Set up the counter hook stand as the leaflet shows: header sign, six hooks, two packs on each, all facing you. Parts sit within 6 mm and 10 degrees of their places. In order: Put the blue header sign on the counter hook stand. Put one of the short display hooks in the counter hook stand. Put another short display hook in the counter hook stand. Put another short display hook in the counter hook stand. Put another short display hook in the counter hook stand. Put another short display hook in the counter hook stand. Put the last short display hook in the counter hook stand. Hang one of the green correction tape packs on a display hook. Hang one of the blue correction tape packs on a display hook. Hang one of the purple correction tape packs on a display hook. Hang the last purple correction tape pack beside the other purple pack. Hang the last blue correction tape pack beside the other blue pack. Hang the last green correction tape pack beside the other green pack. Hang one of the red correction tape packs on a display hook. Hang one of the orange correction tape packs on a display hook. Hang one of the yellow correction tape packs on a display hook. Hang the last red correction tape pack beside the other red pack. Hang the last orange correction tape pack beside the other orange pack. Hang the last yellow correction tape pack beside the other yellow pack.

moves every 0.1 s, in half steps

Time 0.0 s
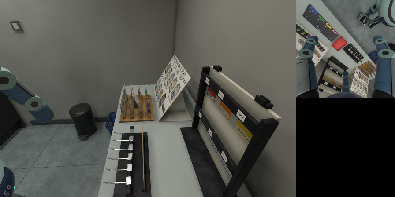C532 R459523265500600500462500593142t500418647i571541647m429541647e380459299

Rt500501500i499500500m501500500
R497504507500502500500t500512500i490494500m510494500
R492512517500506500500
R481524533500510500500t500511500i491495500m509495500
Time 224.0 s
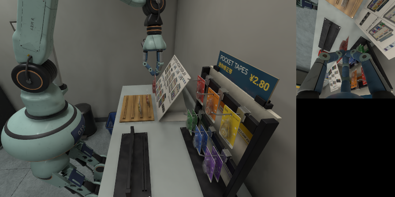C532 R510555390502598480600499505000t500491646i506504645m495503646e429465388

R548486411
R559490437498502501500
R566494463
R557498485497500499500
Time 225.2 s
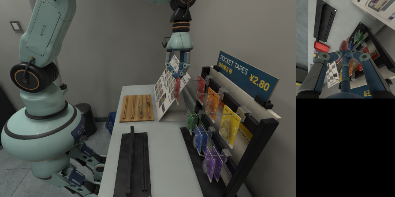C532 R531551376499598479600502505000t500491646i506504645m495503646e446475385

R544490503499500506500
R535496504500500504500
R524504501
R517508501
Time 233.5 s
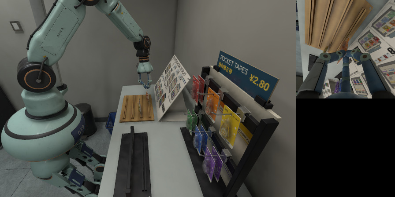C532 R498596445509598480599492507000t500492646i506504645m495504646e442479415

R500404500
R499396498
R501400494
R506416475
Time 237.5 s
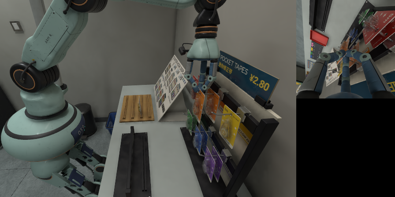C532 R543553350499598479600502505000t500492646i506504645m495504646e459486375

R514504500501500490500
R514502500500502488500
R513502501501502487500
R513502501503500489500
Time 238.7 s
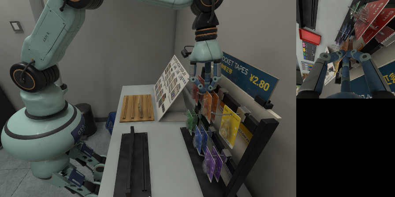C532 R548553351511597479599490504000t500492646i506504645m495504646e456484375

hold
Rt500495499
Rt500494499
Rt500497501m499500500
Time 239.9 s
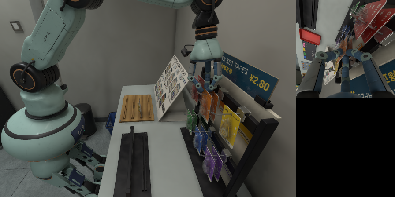C532 R548552351511597480599490504007t500485647i509505646m491505647e456484375

R499474510
R498478508
R493490504
R486496500
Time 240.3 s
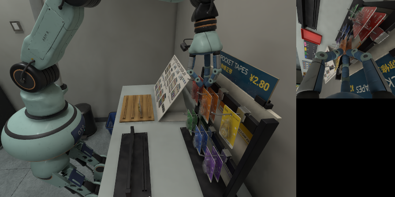C532 R547548353511597479599490504007t500485647i509505646m491505647e455483376

R462498496501498502500
R437496494499498503500
R412498496499498503500
R399502505499498503500
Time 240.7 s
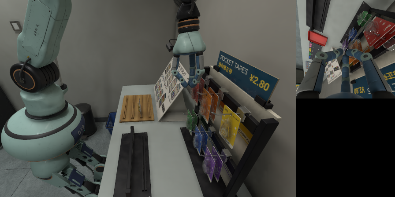C532 R532548352510597479599491506007t500485647i509505646m491505647e444474377

R403514530
R420528557
R437540577
R450546586502500503500
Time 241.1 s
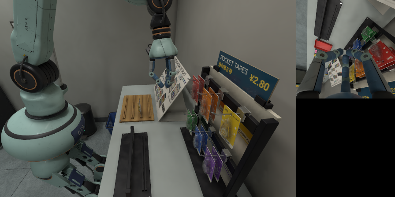C532 R516555365510597479599491506007t500485647i509505646m491505647e429465381

R455548590
R455548590
R455546590
R455548590
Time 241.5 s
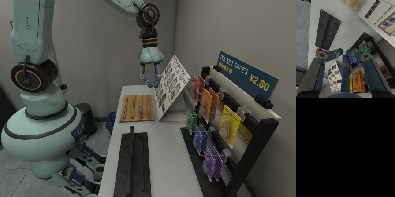C532 R506566385509597479599492506007t500485647i509505646m491505647e426463386

R455548590
R455548590
R455548590
R455548590
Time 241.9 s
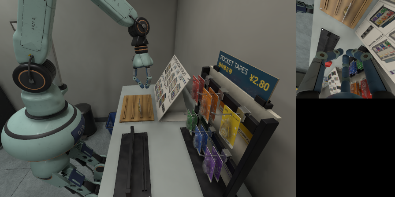C532 R496577405509597479599492506007t500485647i509505646m491505647e426464391

R455548590
R457550586
R465556572
R474562552
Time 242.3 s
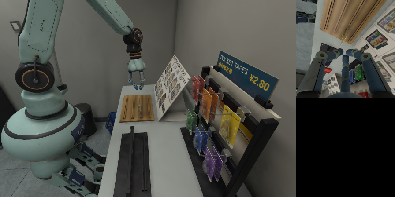C532 R489586421509597479599492506007t500485647i509505646m491505647e430467399

R485556528
R495540510
R498520501
hold
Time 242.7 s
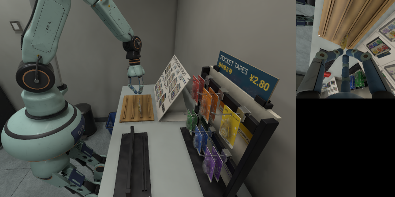C532 R487596424509597479600492506007t500485647i509505646m491505647e434470404

R502500499
hold
hold
hold
R499510498t500498500i506503500m494504500
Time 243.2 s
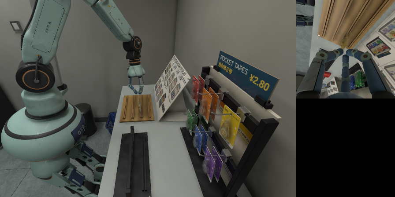C532 R487595424509598480600492506007t500485647i509505646m491505647e434470404

R501522497
R501528494
R503530493
R503526493
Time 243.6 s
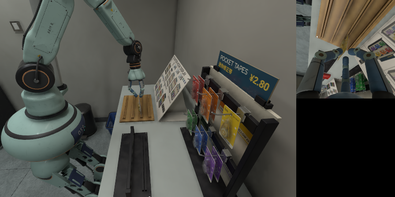C532 R487601423509598480600492506017t500483647i514508646m486508647e437473405

R501520494
R501512497
R500504500
hold
hold
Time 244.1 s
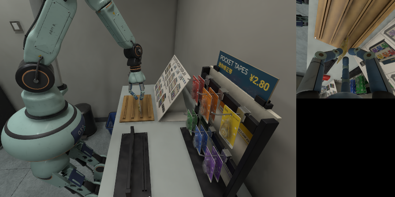C532 R487604423509598480600492506018t500483647i514508646m486509647e439474406

Rt500505500i496498500m505497500
hold
Rt500505500i496498500
Rt500505500i496498500m505497500
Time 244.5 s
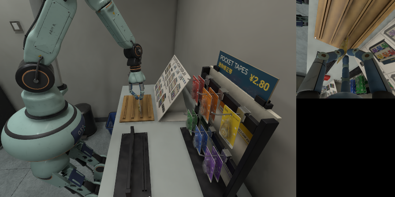C532 R487604423509598480600492506009t500488647i511506647m490506647e439474406

Rt500505500i496498500m505497500
Rt500505500i496498500m505497500
Rt500500499i495497500m505497499
Rt500505497i496497497m505496496
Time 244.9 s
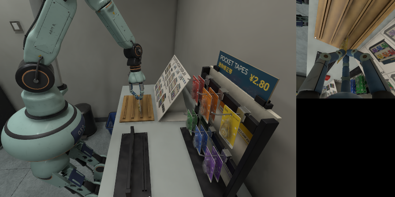C532 R487604423509598480600492506003t500490648i508505647m493505648e439474406

Rt500511494i489493492m512492491
Rt500517491i483490487m517489486
R500498500i483490487m517489487
R500490500
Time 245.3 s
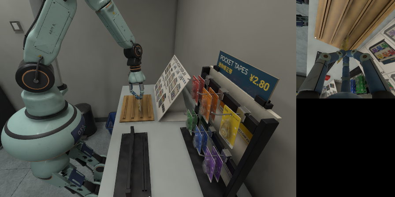C532 R487604423509598480600492506000t500492646i506504645m495504646e439474406

R499476498m516488488
R497456499m517489487
R498438501
R500418500
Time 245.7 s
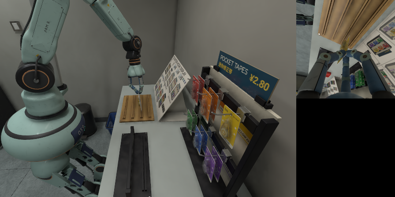C532 R487595423509598480599492506000t500492646i506504645m495504646e434470403

R500402500
R501396497
R504402491
R511426469499500503500
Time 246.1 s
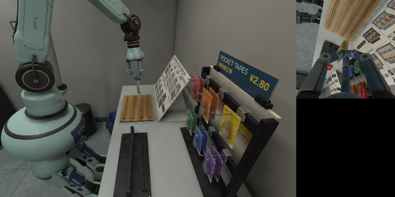C532 R487573422509598480599492506000t500492646i506504645m495504646e422463395

R521452440
R530470417499502503500
R534482403
R535486398498500504500
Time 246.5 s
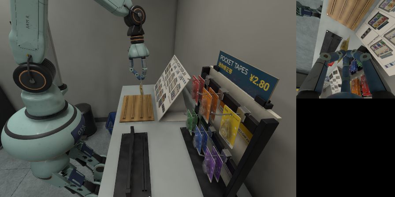C532 R493565402507598481600494506000t500492646i506504645m495504646e419461389

R535484398
R537484397
R535486398498500501500
R534486396497502502500
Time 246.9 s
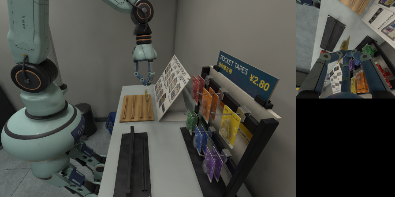C532 R501561380505598481600496506000t500492646i506504645m495504646e420461385

R536486395
R537486397498500501500
R536484395498500501500
R535486398497500502500
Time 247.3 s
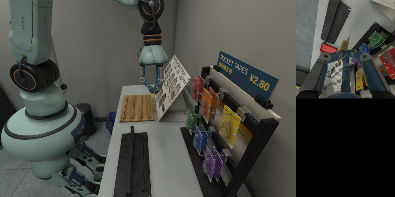C532 R508558358503598480600498505000t500492646i506504645m495504646e426463380

R535486398497500502500
R535486398
R537486397498500501500
R540486402
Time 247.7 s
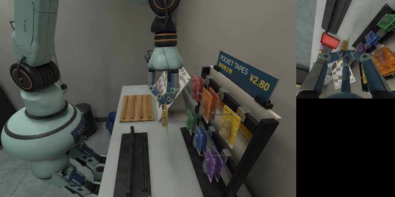C532 R515555335502598480600499505000t500492646i506504645m495504646e434468373

R546488412498500501500
R558492438
R564496467
R556498488497502499500
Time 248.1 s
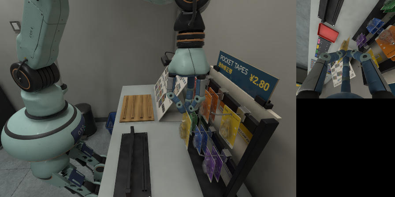C532 R528553323501598480600500505000t500492646i506504645m495504646e446476366

R540500501
R520500502
R506500501
hold
